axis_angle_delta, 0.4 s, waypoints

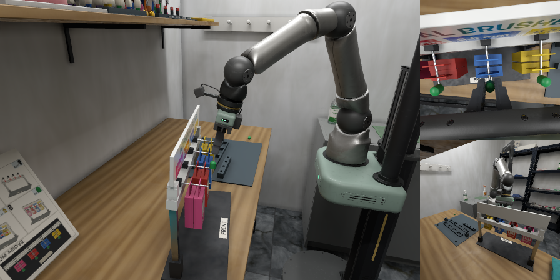R 471 383 254, 24 4 -97, 17 -99 0, 15. Base. Camera 302 1076 573, 24 -89 -38, -96 -27 1

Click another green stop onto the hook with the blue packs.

position: -0.1 0.0 -0.4; rotation: 0.08 -0.99 0.09 1.5; gripper: 0.0
